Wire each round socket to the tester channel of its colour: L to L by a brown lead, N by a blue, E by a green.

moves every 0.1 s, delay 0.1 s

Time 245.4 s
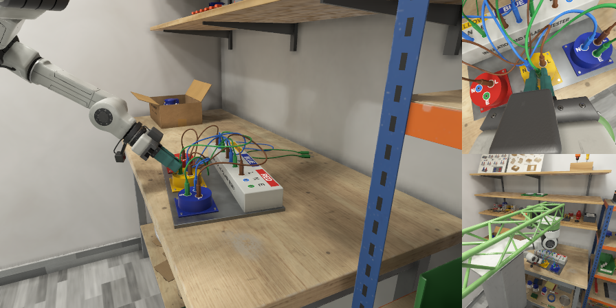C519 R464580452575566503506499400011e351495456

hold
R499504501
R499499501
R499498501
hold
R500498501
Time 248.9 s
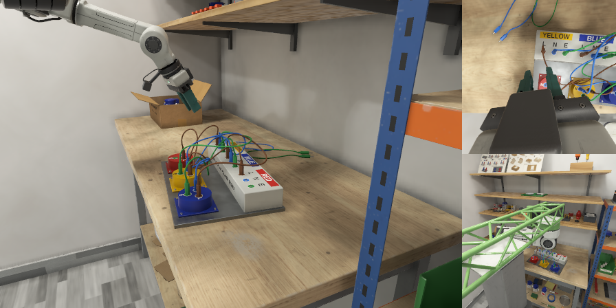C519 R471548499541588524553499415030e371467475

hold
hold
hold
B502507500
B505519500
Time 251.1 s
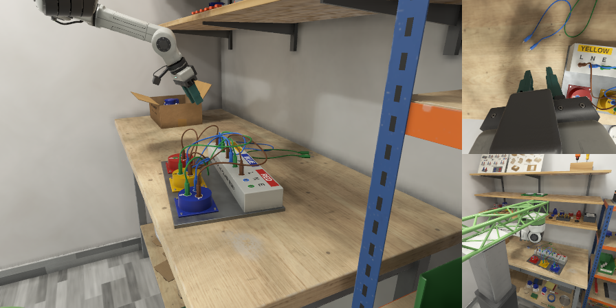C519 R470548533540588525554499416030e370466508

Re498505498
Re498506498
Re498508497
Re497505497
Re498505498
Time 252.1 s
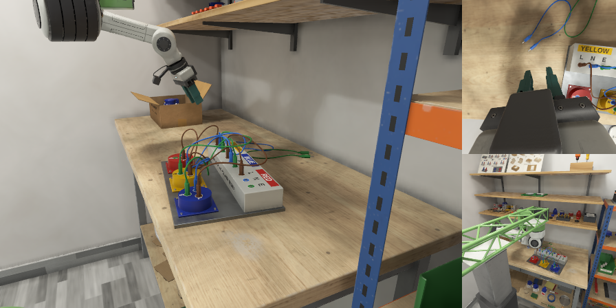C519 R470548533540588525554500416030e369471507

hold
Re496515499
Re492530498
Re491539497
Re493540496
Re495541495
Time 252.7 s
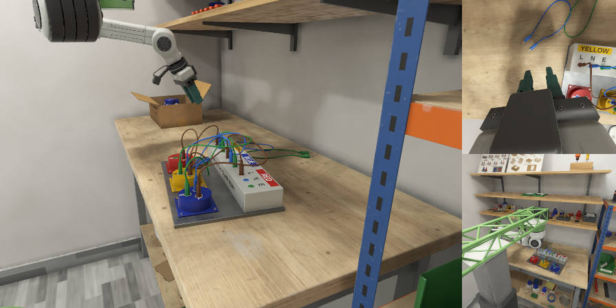C519 R470548532540588525554499416030e366481506

Re499539495
Re500539494
Re502539493
Re506538493
Re507538492
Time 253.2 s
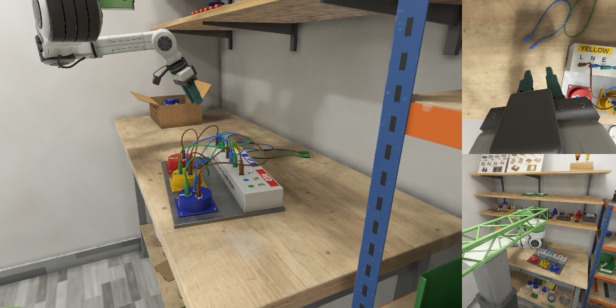C519 R470548533540588525554499416030e366502503

Re509538491
Re509532492
hold
hold
hold
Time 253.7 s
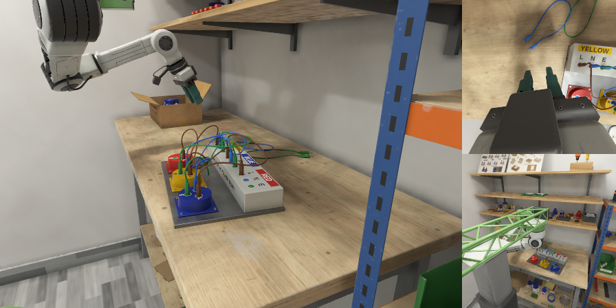C519 R470548532540588525554499416030e369519499

hold
R502502499499504502500
R505505498497508506500
R508510497495514511500
R510514497494521515500
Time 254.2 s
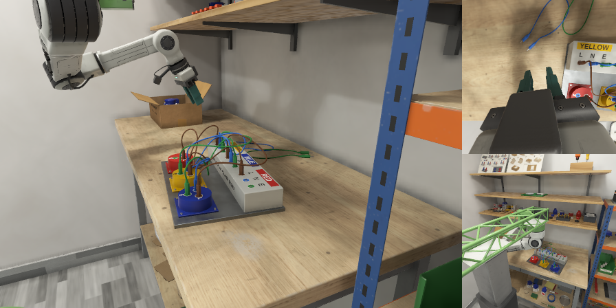C519 R471549532538590521549500413030e371517501

R511517499494526518500
R511520502495528521500
R509524506497528523500
R508528510499528523500
R509531514502527523500
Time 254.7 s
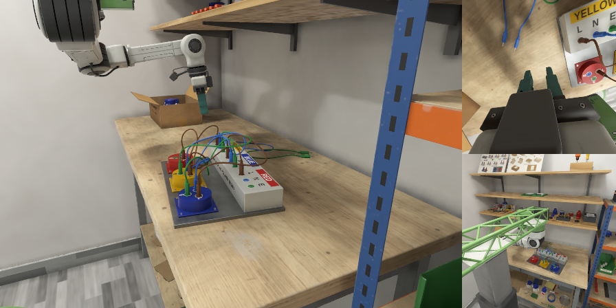C519 R476559533509600501505500400030e391507513

R512530515505525525500
R517522512507521527500
R523512510510517529500
R529509507513513531500
R533511505515511531500
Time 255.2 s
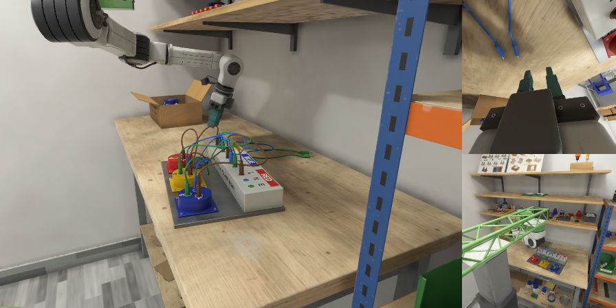C519 R484572540463592514463499407030e426501518

R532515504515509527500
R530517504514508523500
R525517503511506518500
R519513501508505513500
R510508501505503507500
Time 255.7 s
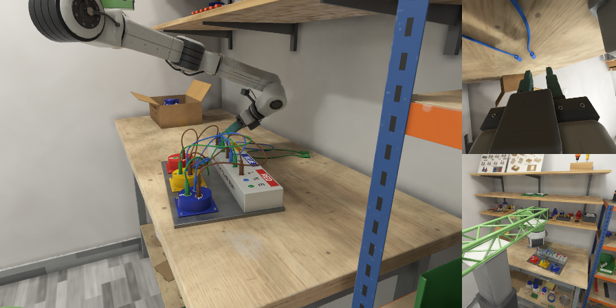C519 R500580542430560540449499414030e470507499

hold
hold
hold
R499500501501500500500
R491500506501499500500
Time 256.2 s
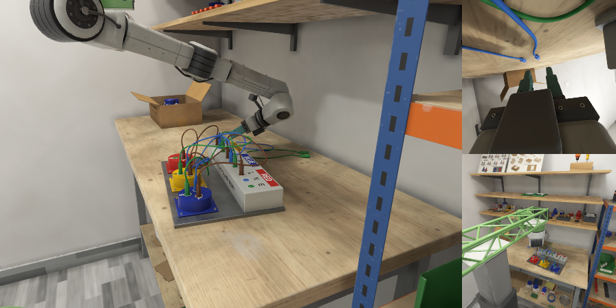C519 R503582542428553544447500415030e477510492

R483502512500498500500
R476509517500497500500
R474518518500496500500
R478521514
R485519509
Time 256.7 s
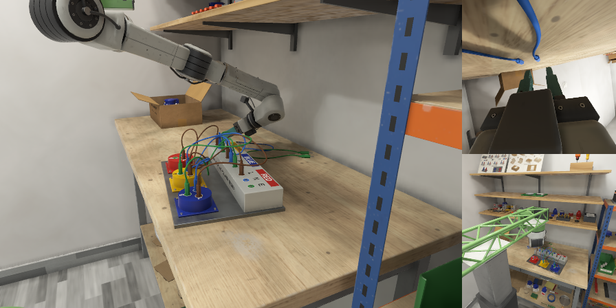C519 R494586549426553542451500413030e472512495

R492514505500499500500
R496509502500499500470
R499505500
hold
hold
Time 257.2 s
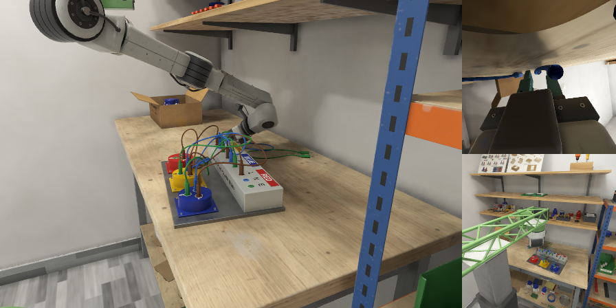C519 R489593551425553540453500412030e473517492

hold
hold
hold
hold
hold
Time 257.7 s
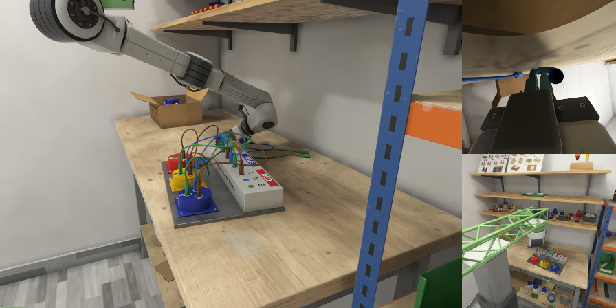C519 R489593551425553540453500412009e473517492

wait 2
R500495500
R500487500
R500472500500500499500e484476523
R503463497499500497500e481468527
R510463490496498493500
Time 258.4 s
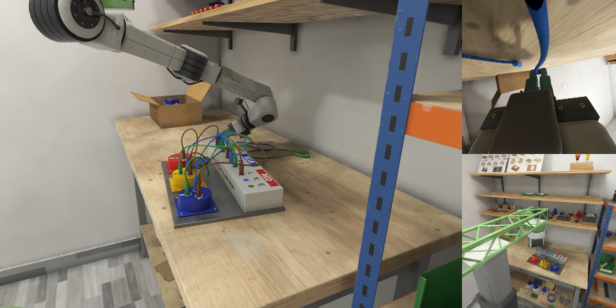C519 R490585551426554541452501412009e469512498

R519469482492497487500
R531483473489496480500
R541495466487495474500
R550503460485494470500
R555504459485494468500e487507505
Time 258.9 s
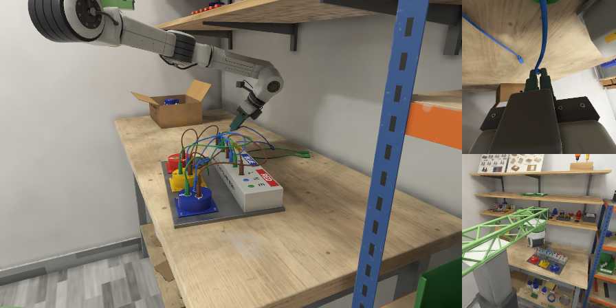C519 R505575538447581525458500409009e460501507

R558504459486494467500e487510504
R559503458487494467500e487516502
R556502456489495470500e489520499
R550501454491495475500e494521496
R541500448494497482500e500518494
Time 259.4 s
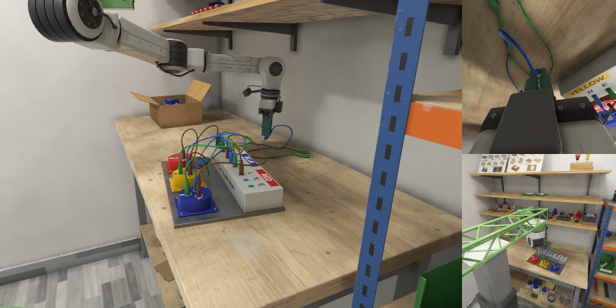C519 R535576516498600501467500405009e454507508

R533499443496499488500e506514492
R528498440497500492500e512509490
R524498439498500494500e517507488
R522498438498500495500e520506486
R522498438498500496500e524506483
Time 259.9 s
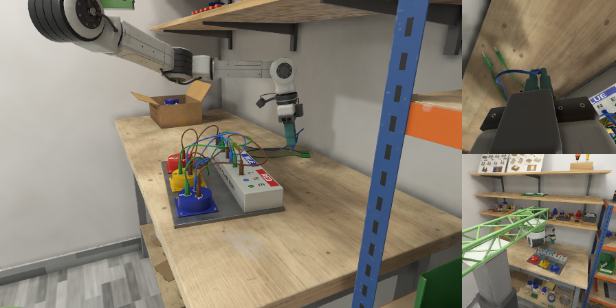C519 R551575485517598495469500405009e459514504

R523497439499500496500e526504481
R522497439499500495500e526503480
R522497439498500495500e527502478
R522498439498500496500
R522498439499500496500
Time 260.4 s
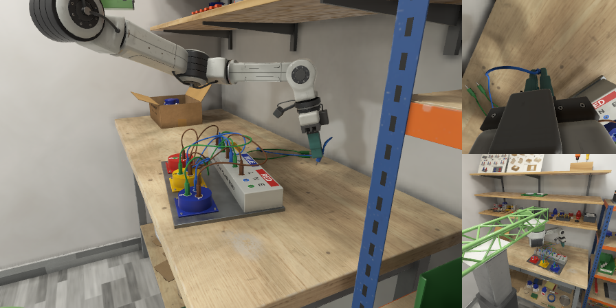C519 R563574453524597492470500405009e472515494

R522497439499500495500
R522496439498500495500e528498468
R522496439498500495500e528495466
R521496441499499495500e526497463
R516496445499498496500e522498465
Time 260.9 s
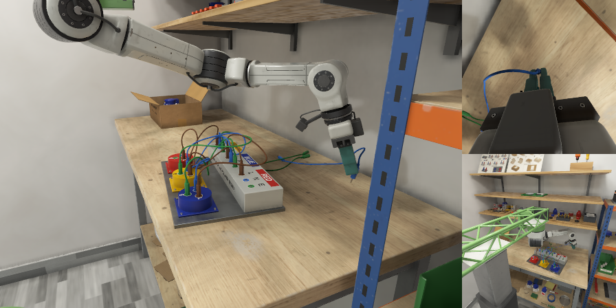C519 R575573420532594490470500405009e488515477

R503494458499496496500e512498480
R488490474499493495500e501499498
R470486494499488495500e489502518
R455484509499484497500e481504530
R446483519499483497500e476504535
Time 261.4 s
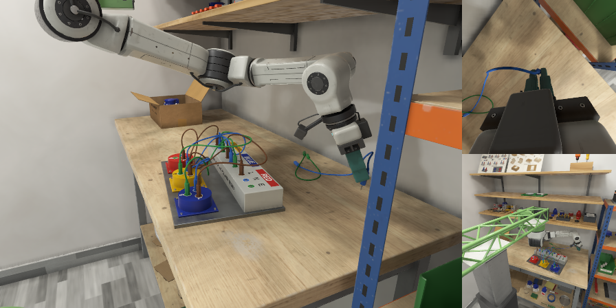C519 R569568406541591494484500401009e492515470

R442482522500482497500e475503533
R441482523500482497500e475503529
R441483523501482497500e477504524
R440483524501482498500e478503521
R441483524501482498500e481500519
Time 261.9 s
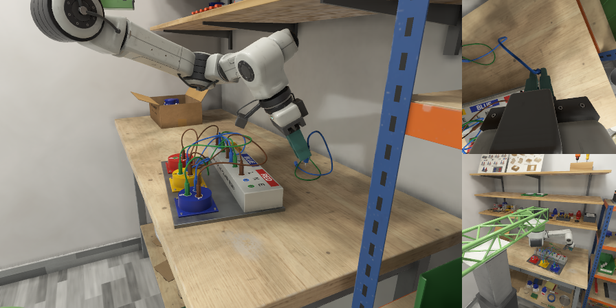C519 R539558416547588507516499401009e479517486

R442486524501483498500e488482520
R445493522502484498500e497465520
R454508519502487499500e500466514
R466523515502490499500e500480508
R480533509501494500500e497498503
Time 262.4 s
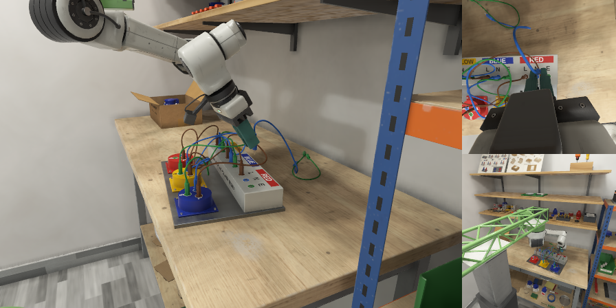C519 R512557427548585522543499410009e473507496

R491535504e494511501
R497527501500499501500e495513499
R499516500e498508499
R500507500
hold
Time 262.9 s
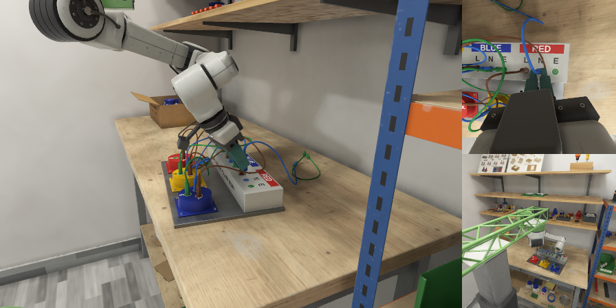C519 R508570429546585524546500411009e471510497

hold
hold
R500502500
R501505500
R501507500
R500507499
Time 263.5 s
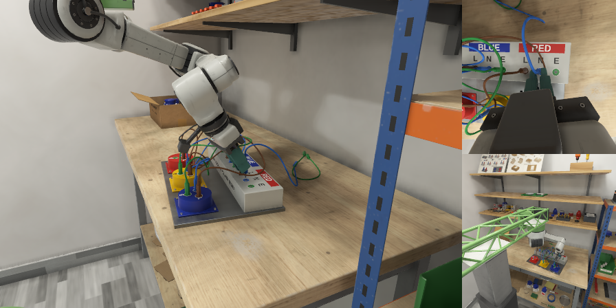C519 R508572429546585524546500411009e471511497

R500506499
R500504500
R499502500500500500500
hold
hold
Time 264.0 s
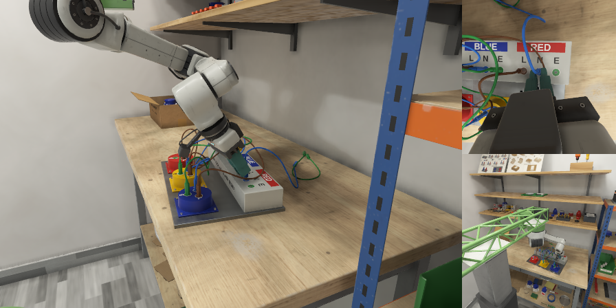C519 R508574429547585524546500411009e471512496

R500505500
R500510500
R500513500
R500513500
R500511500
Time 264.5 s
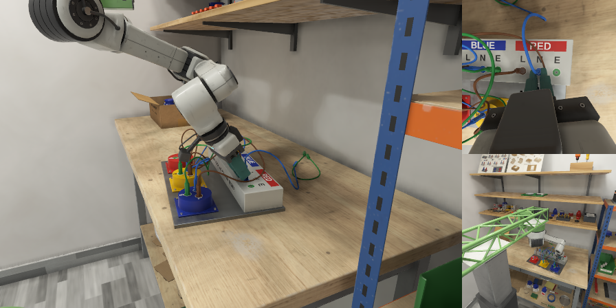C519 R508577429548584525546500411010e470514496

hold
hold
R500503500
R500498500e502494501
R500497500e502494501
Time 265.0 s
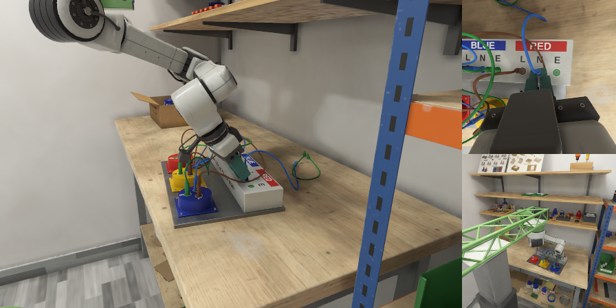C519 R508577429548584525546500411009e470514496

Re501497500
hold
hold
R500497499500500499510
hold
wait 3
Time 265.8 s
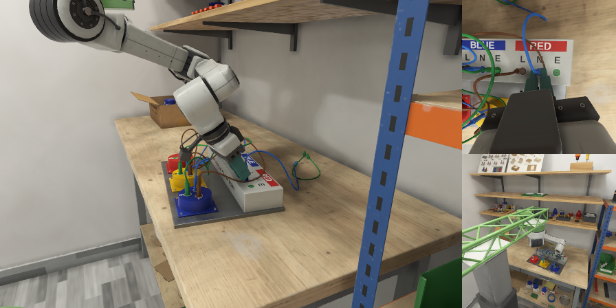C519 R509577429546585524546500411009e471513496

hold
hold
hold
Re495507501
Re487519501
Re482527500
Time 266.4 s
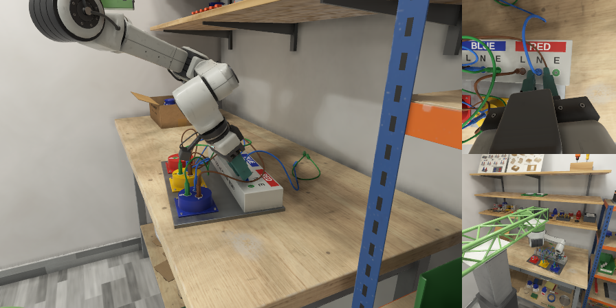C519 R509576429547585524546500411019e470514496

Re480530499
Re479530497
Re484523496
hold
hold
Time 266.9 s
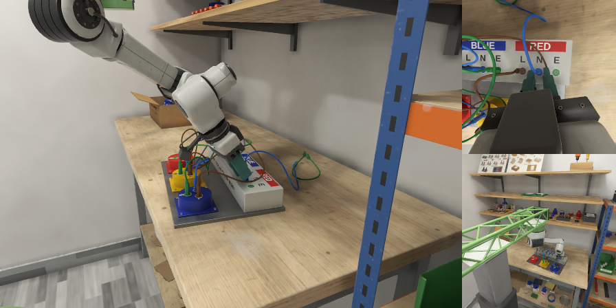C519 R509576429547585524546500411019e460528495

R497494499
R494487497500500500504
R492475495e516483499
R495465494500500501510e530466499
R507463491500501502500e539452497
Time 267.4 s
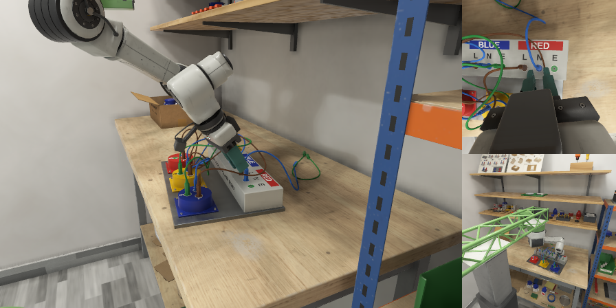C519 R506568427547585524546500411019e463526495

R521468487499503503500e540444494
R538479483498504505500e537444489
R550490481496504507500e528464485
R557500485495502509500e519487484
R559507491494501511500e514501484
